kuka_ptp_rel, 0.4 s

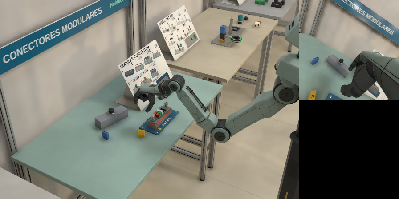R joints -36 35 105 -7 -86 14, 654 410 146, 23 21 -95, 90 33 29, 36, tips 20 18 149, 19 94 150, 8 52 89, -13 48 79. Torso joints 533. Base. Camera -816 1360 1335, 69 -47 -55, -57 -82 -1

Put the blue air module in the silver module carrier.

PTP_REL {A1 -6.10, A2 4.91, A3 -13.99, A4 -4.75, A5 8.96, A6 9.43}
GRIP(36.0)
